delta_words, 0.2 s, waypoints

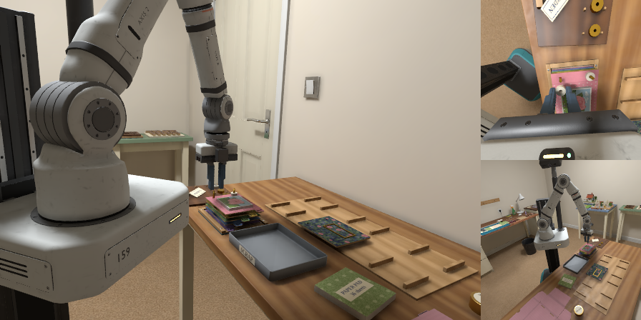R -59 268 862, 0 100 0, 89 0 46, 19. Base. Camera 363, 1 22 98, 100 -4 0

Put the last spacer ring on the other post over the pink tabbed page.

R left 2 down 4 away 5 ccw 1 close 8 B500500501
